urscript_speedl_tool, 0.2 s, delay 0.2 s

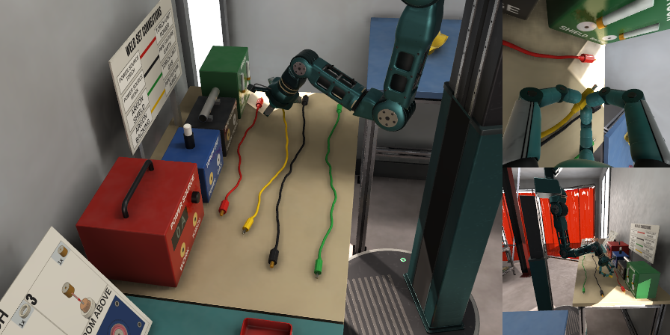R 32 873 1422, -13 65 75, 63 -53 57, 12, tips 0 -17 137, 8 4 135, -15 9 136. Base. Camera 943, -3 62 78, 100 5 0

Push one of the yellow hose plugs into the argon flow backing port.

speedl(in_tool([0.030, 0.056, 0.089, 0.12, 0.47, -0.80]), a=5)
rq_move(255)
set_thumb([0.000, 0.000, 0.000])
set_index([0.004, 0.005, 0.002])
set_middle([0.000, 0.000, 0.000])
set_base([0.000, 0.000, 0.00])
